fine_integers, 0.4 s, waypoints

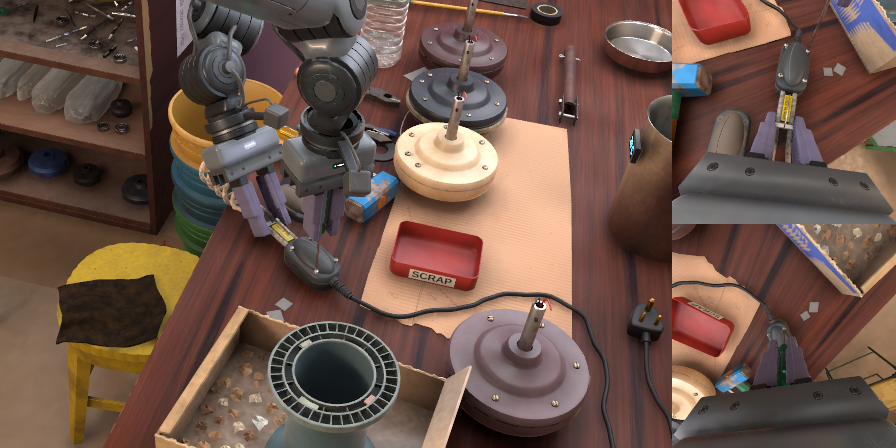R 514 23 112, 0 0 -100, -74 -67 0, 13. L 431 103 21, 52 -37 -77, -58 -81 0, 25. Camera 642 -720 782, -11 74 -66, 97 23 9
51389,2276,11158,28686,-12770,-39,1253,43081,10316,2148,26389,-8436,9563,2514

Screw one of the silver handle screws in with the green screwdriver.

51585,2244,11090,31383,570,-19,33,43125,10332,2129,26376,-8454,9570,2
